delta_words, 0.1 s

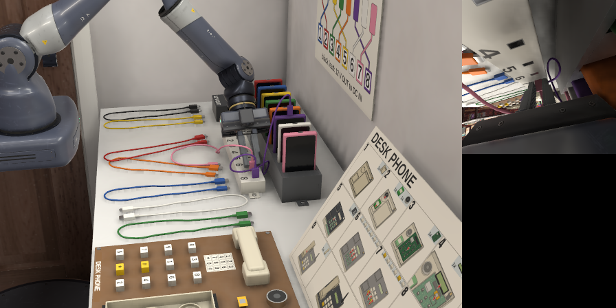R 41 684 1345, 15 70 -70, 98 -3 17, 15. Base. Camera 1535, 0 44 90, 100 1 0

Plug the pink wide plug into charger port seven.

R down 1 tipaway 0 open 15 B500500500
